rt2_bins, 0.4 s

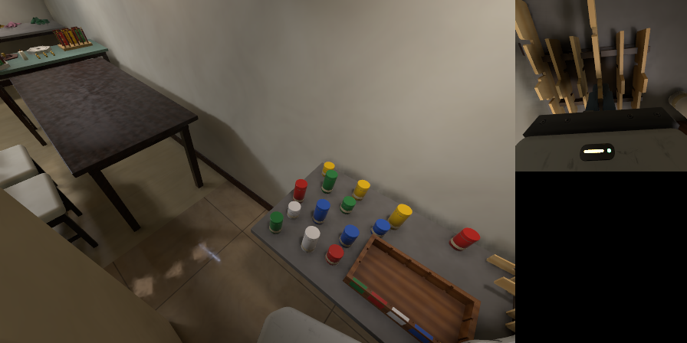R 476 -514 71, 0 -1 -100, -96 27 0, 5. Base. Camera -3 184 773, 64 30 -71, 42 -91 0

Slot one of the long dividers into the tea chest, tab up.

0 125 150 148 130 130 128 255 128 128 128
